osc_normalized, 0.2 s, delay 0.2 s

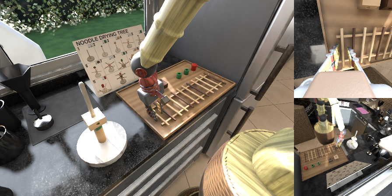R 462 107 37, 2 -24 -97, 6 -97 24, 28. Camera 115 404 536, 61 -43 -67, -58 -81 -1

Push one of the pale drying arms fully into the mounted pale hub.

[-0.005, -0.004, -0.004, 0.000, 0.000, 0.000, 1.00]
